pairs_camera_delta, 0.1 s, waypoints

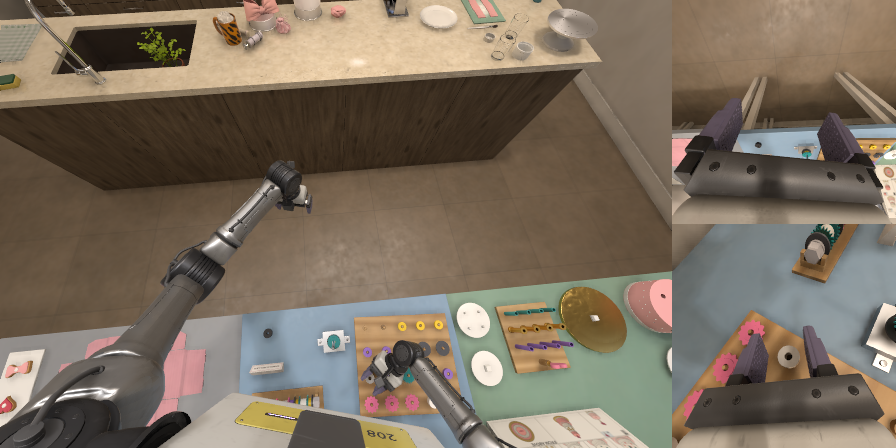R 117 527 781, -62 72 32, -67 -70 27, 45. L -142 -64 808, 0 36 93, 99 14 -5, 94. Base. Camera 1002, 0 -36 -93

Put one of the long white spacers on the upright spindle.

R: position x=+0 y=+5 z=+11 rotation rx=-0.3 ry=-0.1 rz=+0.1 | L: position x=+0 y=+1 z=+0 | base forward=+0 left=+0 turn_left=+0.0
